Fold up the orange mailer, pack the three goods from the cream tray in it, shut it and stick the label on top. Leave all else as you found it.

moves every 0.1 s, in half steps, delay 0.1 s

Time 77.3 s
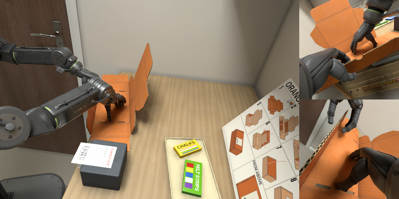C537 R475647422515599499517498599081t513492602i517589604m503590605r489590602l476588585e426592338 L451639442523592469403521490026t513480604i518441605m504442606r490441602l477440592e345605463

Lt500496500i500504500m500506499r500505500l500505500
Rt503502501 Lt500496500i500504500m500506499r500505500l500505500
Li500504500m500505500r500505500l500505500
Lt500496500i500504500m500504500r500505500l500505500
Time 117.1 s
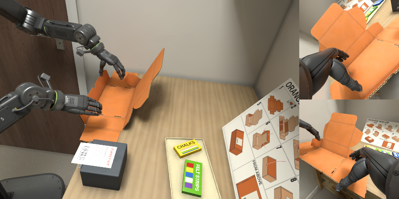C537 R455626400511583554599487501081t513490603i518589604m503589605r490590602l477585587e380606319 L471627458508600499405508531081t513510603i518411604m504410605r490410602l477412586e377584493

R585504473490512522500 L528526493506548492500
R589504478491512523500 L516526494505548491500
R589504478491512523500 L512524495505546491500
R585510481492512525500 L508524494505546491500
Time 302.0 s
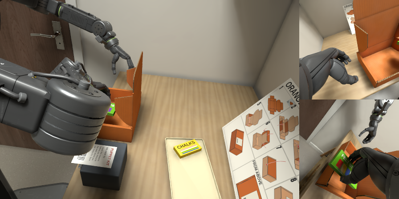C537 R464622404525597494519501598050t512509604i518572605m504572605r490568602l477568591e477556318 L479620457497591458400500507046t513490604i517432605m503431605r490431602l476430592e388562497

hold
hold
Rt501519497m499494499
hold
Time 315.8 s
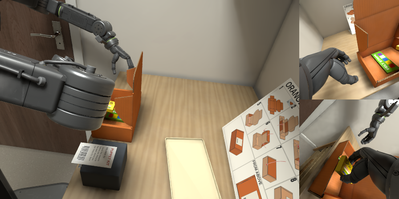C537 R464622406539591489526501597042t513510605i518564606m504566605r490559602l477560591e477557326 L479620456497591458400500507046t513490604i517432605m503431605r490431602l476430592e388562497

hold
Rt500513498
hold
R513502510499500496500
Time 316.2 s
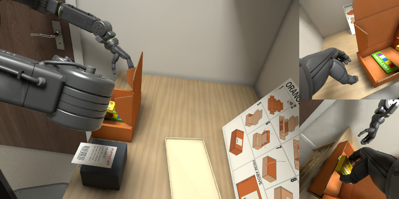C537 R464622406539591490525500597042t513510604i518564605m504566605r490559602l477560591e477557326 L479620457497591458400500507046t513490604i517432605m503431605r490431602l476430592e388562497

R537506529497500487500
R559512549495500481500
R574516561494500477500t500515498e496496561
R569530552496500480500t500517498i500490498
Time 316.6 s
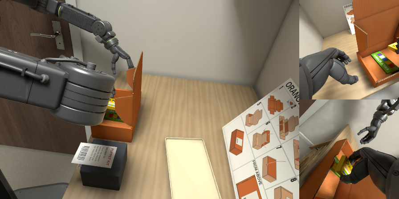C537 R472624412546588487525501597042t513510604i518563605m504566605r490559602l477560591e476557332 L479620456497591458400500507046t513490604i517432605m503431605r490431602l476430592e388562497

R555552532t501519497i500489498m500494499
R534570513t501520497i500488498
R517580499e474558503
R505574496t501519497i499488498e472564497
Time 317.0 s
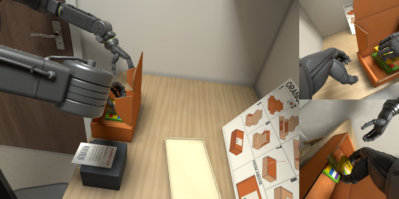C537 R480633417551585486525500597042t513510604i518564605m504566606r490559602l477560591e474562336 L479620457497591458400500507046t513490604i517432605m503431605r490431602l476430592e388562497

R499562496
R497544497
hold
R499510498t501513499i500491499m500495499
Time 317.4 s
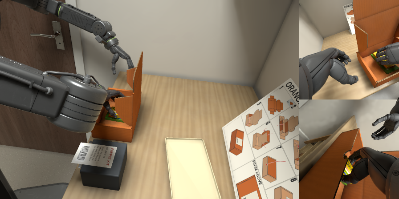C537 R480642417551585487525500597042t513510604i518564605m503566606r490559602l477560591e471569335 L479620456497591458400500507046t513490604i517432605m503431605r490431602l476430592e388562497

hold
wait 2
Rt500507499i500495499m500498499
Rt500500499i500500499m500500501
Rt500499500i500501500m500501500r500501500l500501500
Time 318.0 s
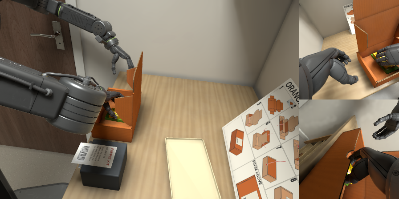C537 R480642417551585487525500597043t513509604i518564606m503566605r490559602l477560591e470569335 L479620456497591458400500507046t513490604i517432605m503431605r490431602l476430592e388562497

Rt500499500i500502500m500502500r500502500l500502500
Rt500498500i500502500m500503499r500503500l500503500
Rt500498500i500503500m500503500r500504500l500504500
Rt500493500i500510500m500508500r500511500l500512500
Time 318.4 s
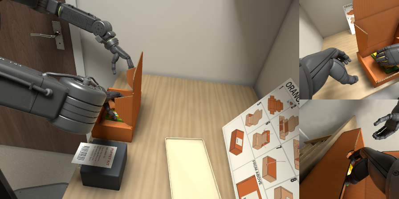C537 R480642417551585487525500597048t513507604i518566605m503569605r490561602l477562592e470569335 L479620456497591458400500507046t513490604i517432605m503431605r490431602l476430592e388562497

Rt500492500i500512500m500509500r500514501l501515499
Rt500495500r500513500
Rr500509499
Rl500502499
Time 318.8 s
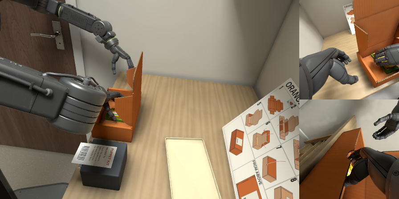C537 R480642417551585487525500597065t513500604i518578605m503578605r490575603l477578591e470569335 L479620456497591458400500507046t513490604i517432605m503431605r490431602l476430592e388562497

Rl499502499
hold
Rl500500501
R497484497
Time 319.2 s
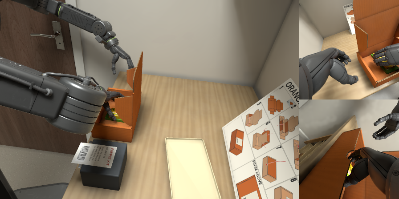C537 R480642417551585487525500597065t513500604i518578605m503578605r490578602l476580590e470569335 L479620456497591458400500507046t513490604i517432605m503431605r490431602l476430592e388562497

R497458497l500499500
R496430498l500501500
R493412498499500498500
R475412489500500503500e523454486
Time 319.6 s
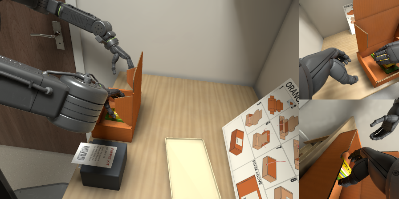C537 R479636417551585487525500597065t513500604i518578605m503578605r490578602l477578591e473565334 L479620456497591458400500507046t513490604i517432605m503431605r490431602l476430592e388562497

R450424471501500510500e519462473
R427442447504500517500e516474453
R416460422506502526500e509488430
R424474399507502528500e504492405
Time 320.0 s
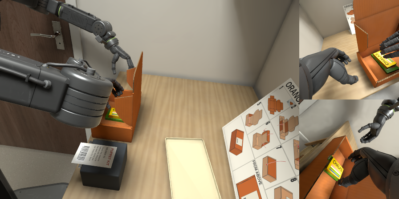C537 R472624412547588488525500597065t513500604i518578605m503578605r490578602l477580590e475560328 L479620457497591458400500507046t513490604i517432605m503431605r490431602l476430592e388562497

R446484379507504528500e498488379
R468490365506506526500e488482358
R483492358506506523500e478472346
R500492357504504520500e467458342
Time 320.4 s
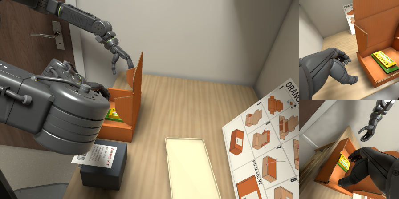C537 R463622394533594491526500596065t513500604i518578605m503578605r490578602l477580590e474558307 L479620456497591458400500507046t513490604i517432605m503431605r490431602l476430592e388562497

R520492358502500512500e456448344
R546492368e449438355
R569494380498498501500e447434375
R590496393499498498500e452430399
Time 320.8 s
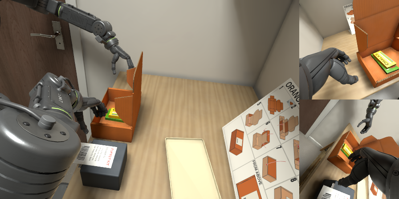C537 R467620373527596493527500596065t513500604i518578605m503578605r490578602l477580590e467549283 L479620456497591458400500507046t513490604i517432605m503431605r490431602l476430592e388562497

R602498404499496498500
R609498409
R611498412499498496500
R614500412499498496500e475462466
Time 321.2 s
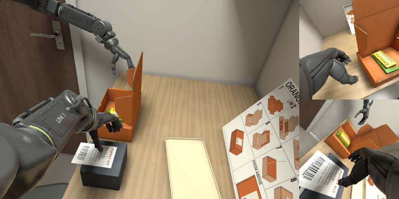C537 R483620358528596493524500597065t513500604i518578605m503578605r490578602l477580590e461540272 L479620456497591458400500507046t513490604i517432605m503431605r490431602l476430592e388562497

R614502412499498496500e483470480
R614506415499498496500e494476492
R613512416499498496500e508476506
R603514427499498496500e522470520
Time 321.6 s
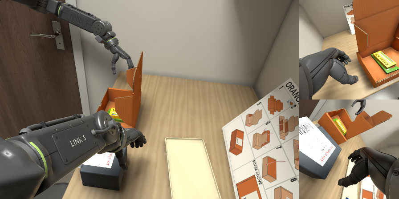C537 R501621344530595493523500597065t513500604i518578605m503578605r490578602l477580590e459535270 L479619456497591458400500507046t513490604i517432605m503431605r490431602l476430592e388561496

R580514443e529468528
R561508457499498496500e534460537 Le503500500
R549506465499500496500e518486524
R544504468e498518501
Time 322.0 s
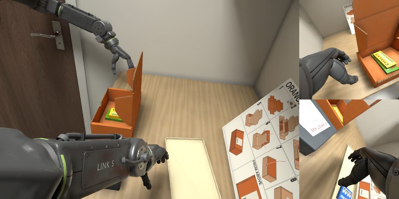C537 R514624335531595493522500598065t513500604i518578605m503578605r490578602l477580590e463530274 L479620456497591458400500507046t513490604i517432605m503431605r490431602l476430592e388561497

R543506467499500498500e482550481
R559510456499498498500e479576481
R582516439500496497500e484586493
R605524438
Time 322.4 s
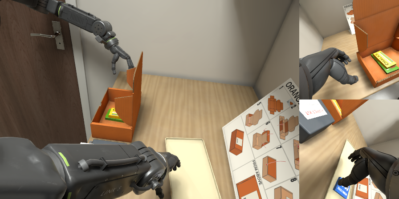C537 R523625330532594492522501598065t513500604i518578605m503578605r490578602l477580590e461539272 L479619456497591458400500507046t513490604i517432605m503431605r490431602l476430592e388561497

R612532450
R586528472
R549518487
hold
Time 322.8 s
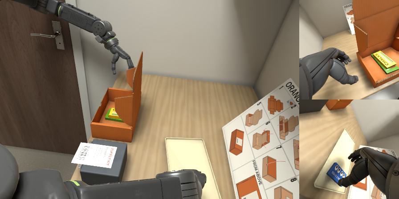C537 R539630322533594493521500598065t513500604i518578605m503578605r490578602l477580590e463550278 L479620456497591458400500507046t513490604i517432605m503431605r490431602l476430592e388561497

hold
hold
hold
R510524499
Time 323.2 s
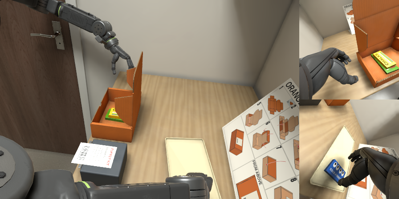C537 R540630322533594493521500598065t513500604i518578605m503578605r490578602l477580590e464551279 L479619456497591458400500507046t513490604i517432605m503431605r490431602l476430592e388561497

R520548499500502500500
R521564500
R517566499
R508560501499502498500
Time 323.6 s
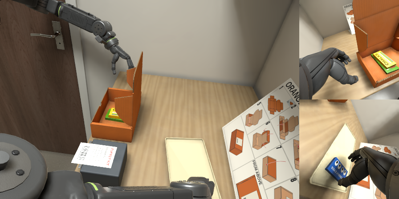C537 R544637322533594493521500598065t513500604i518578605m503578605r490578602l477580590e465558285 L479620456497591458400500507046t513490604i517432605m503431605r490431602l476430592e388561497

R502552499
R497534500
hold
hold
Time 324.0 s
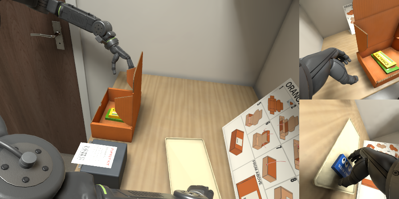C537 R544645322533594492522500598065t513500604i518578605m503578605r490578602l477580590e465564290 L479620456497591458400500507046t513490604i517432605m503431605r490431602l476430592e388561497

hold
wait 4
R497496500
hold
hold
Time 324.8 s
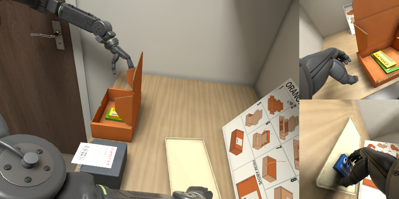C537 R544645322534594492522500598065t513500604i518578605m503578605r490578602l477580590e465564290 L479620456497591458400500507046t513490604i517432605m503431605r490431602l476430592e388561497

hold
Rt500504500i500497500m500497500r500497500l500499500
Rt500506500i500495500m500495500r500494500l500497501
Rt500506500i500495500l500497501
Rt500506500i500495500m500495500r500494500l500492501
Rt500505500i500495500m500495500r500495500l500492501
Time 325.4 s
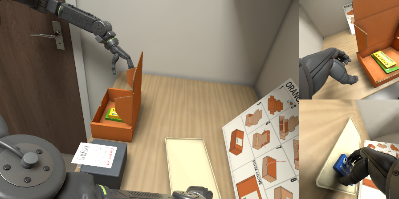C537 R544645322534594492522500598055t513506604i518574605m503574605r490573602l477577591e465564290 L479620456497591458400500507046t513490604i517432605m503431605r490431602l476430592e388561497

Rt500505500i500495500m500495500r500495500l500493501
Rt500505500i500495500m500495500r500495500l500494500
Rt499500500i500495500m500498500r500495500l500495500
Rt500506500i500497500l500498500
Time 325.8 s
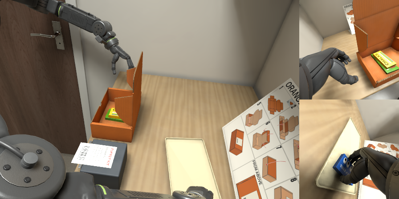C537 R544645322534594492522500598048t513509604i518569605m503569606r490567602l477567592e465564290 L479620456497591458400500507046t513490604i517432605m503431605r490431602l476430592e388561497

Rt501514498i500495499m500498499
Rt502521497i500493499m500496499
Ri499492499m500495499
Ri499488499m500492499r500498500l500498500
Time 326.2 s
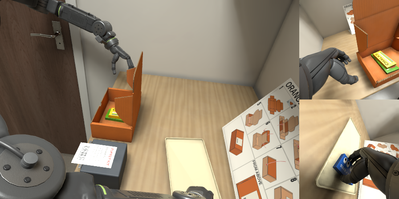C537 R544645322534594492522500598045t513512604i518569605m503570605r490564602l477566592e465564290 L479620456497591458400500507046t513490604i517432605m503431605r490431602l476430592e388561497

hold
hold
R497472500t500518497
R493444501e502452465
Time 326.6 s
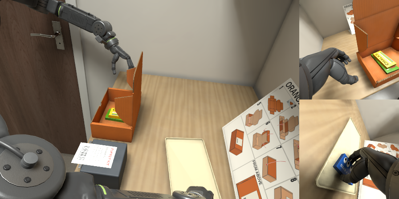C537 R544645322534594492522500598045t513512604i517569605m503569605r490563602l477564592e465563289 L479620456497591458400500507046t513490604i517432605m503431605r490431602l476430592e388561497

R467418504
R434408508
R406414519
R392426533
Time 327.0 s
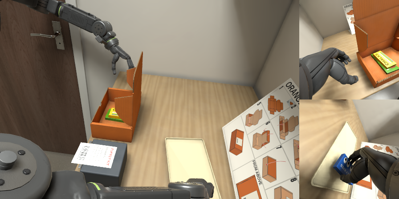C537 R539633323534594491522501598045t513512604i517569605m503569605r490562602l477564592e463550277 L479620456497591458400500507046t513490604i517432605m503431605r490431602l476430592e388561497

R389446548503502503500
R393464559
R396474563502502506500e503436495
R400480565504500507500
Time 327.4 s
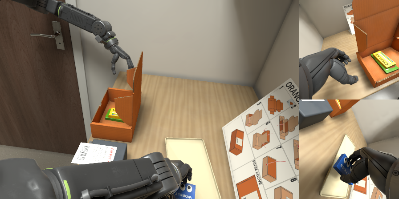C537 R523625330534594491523501597045t513512604i517569605m503569605r490562602l477564592e461535272 L479619456497591458400500507046t513490604i517432605m503431605r490431602l476430592e388562497

R403480565502502506500
R399478569
R393478571503504503500
R390480577
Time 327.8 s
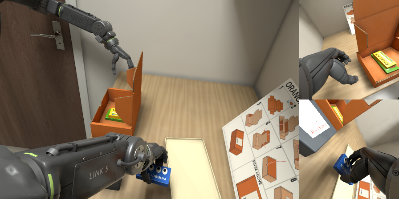C537 R507622340531595492524501597045t513512604i517569605m503569605r490562602l477564592e456540267 L479619456497591458400500507046t513490604i517432605m503431605r490431602l476430592e388562497

R389486580
R387492584503502503500
R385496583503502503500
R385498583503502503500
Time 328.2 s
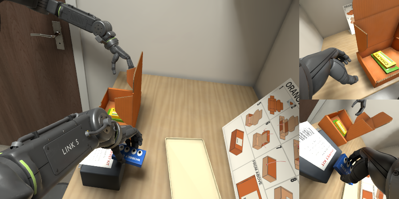C537 R490620353529595492525501597045t513512604i517569605m503569605r490562602l477564592e456547268 L479620456497591458400500507046t513490604i517432605m503431605r490431602l476430592e388562497

R385500583503502503500
R393500590503502503500e535558567
R401502596503504503500e542562588
R418502611
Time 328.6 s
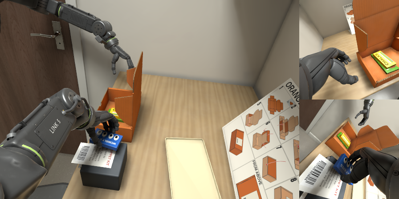C537 R472620366528596492526500596045t513512604i517569605m503569605r490562602l477564592e461556277 L479619456497591458400500507046t513490604i517432605m503431605r490431602l476430592e388562497

R434506620501504502500
R460506630500502500500e551554645
R482506635500502497500e546538652
R502504639499500496500
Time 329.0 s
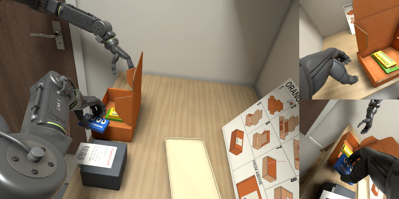C537 R463621385527596492528500596045t513512604i517569605m503569605r490562602l477564592e469565299 L479620456497591458400500507046t513490604i517432605m503431605r490431602l476430592e388562497

R508504634499500493500
R508500600
R503500557
hold
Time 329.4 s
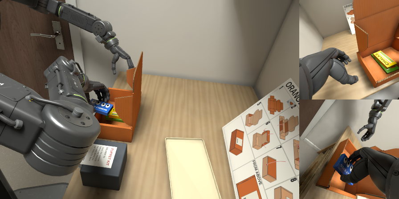C537 R464622405529595491529501596045t513512604i517569605m503569605r490562602l477564592e471568317 L479620457497591458400500507046t513490604i517432605m503431605r490431602l476430592e388561497

hold
hold
hold
hold
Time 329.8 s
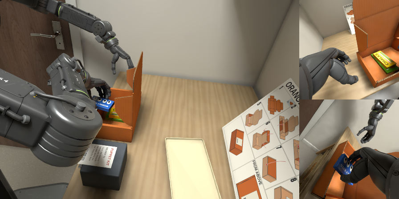C537 R464622406530595491529500596045t513512604i517569605m503569605r490562602l477564592e471569318 L479620456497591458400500507046t513490604i517432605m503431605r490431602l476430592e388562497

hold
R500500497
hold
hold
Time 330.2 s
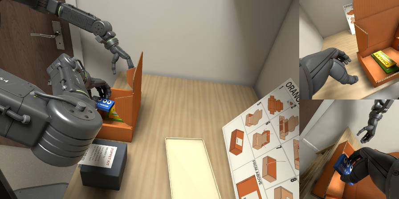C537 R464622406530595491528500596045t513512604i517569605m503569605r490562602l477564592e471569318 L479620456497591458400500507046t513490604i517432605m503431605r490431602l476430592e388562497

R499500496
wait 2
R528504521499490498500
R557510543499480496500
R580520555498474494500e518470537
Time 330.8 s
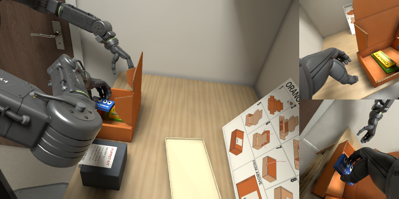C537 R466623408530595491526500596045t513512604i517569605m503569605r490562602l477564592e472568319 L479620456497591458400500507046t513490604i517432605m503431605r490431602l476430592e388562497

R582532554499474493500e514474538
R564552535
R541568518
R520572502502496499500
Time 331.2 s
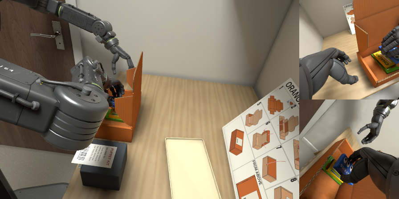C537 R478629416534594494515501599045t513512604i517569605m503569605r490562602l477564592e473566324 L479620457497591458400500507046t513490604i517432605m503431605r490431602l476430592e388561497

R507560496
R502538496
R499520498
hold
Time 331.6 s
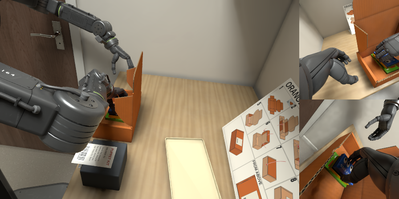C537 R480638416534594495513500599045t513512604i517569605m503569605r490562602l477564592e471570325 L479620456497591458400500507046t513490604i517432605m503431605r490431602l476430592e388561497

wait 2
Rt500514498i501492499m500495499
Rt500505500i500497500m500498500
Rt500499500i500501500m500501500l500501500
Rt500499500m500501500r500502500l500502500
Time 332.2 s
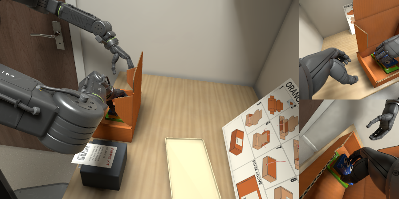C537 R480638416534594495513500599048t512510604i517570605m503570606r490562602l476565592e471570325 L479620456497591458400500507046t513490604i517432605m503431605r490431602l476430592e388561497

Rt500499500i500502500m500502500r500503500l500503500
Rt500498500i500502500m500502500r500504500l500503500
Rt500493500i500506500m500506500r500508500l500507500
Rt500488500i500510500m500510500r500514500l501511499
Rt500485500i500513500m500514500r500524499l501514497
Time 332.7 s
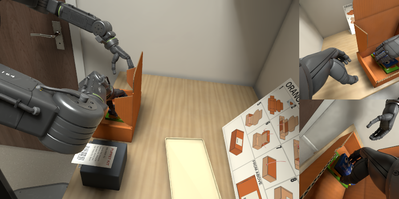C537 R480639416534594495513500599060t512504605i517576605m503576606r490570602l476573592e471570325 L479620456497591458400500507046t513490604i517432605m503431605r490431602l476430592e388561497

Rt501485499i500510500m500513500r500521500l501512496
Ri500506499r500511500l500509496
Ri500504499r500504500l499506497
Rl499504498
